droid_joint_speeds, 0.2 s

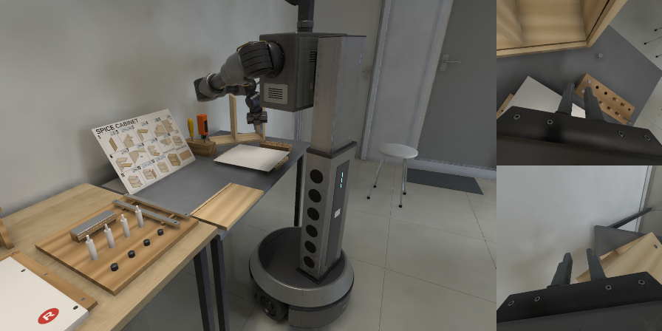R joints 101 68 -110 112 -26 -15 12, 625 -349 1055, 74 35 -57, -52 -24 -82, 28. L joints 70 0 -95 105 -69 -36 -45, 398 -100 844, 19 -36 -91, -78 -62 8, 20. Torso joints 756. Base. Camera -623 969 1279, 66 -63 -40, -70 -72 -3

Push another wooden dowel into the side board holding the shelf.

[0.00, 0.01, 0.00, 0.00, 0.00, 0.00, 0.00, 0.75, 0.09, -0.20, -0.15, -0.08, 0.00, 0.31, -0.95, 0.82, 0.000, 0.000, 0.000, 0.00]
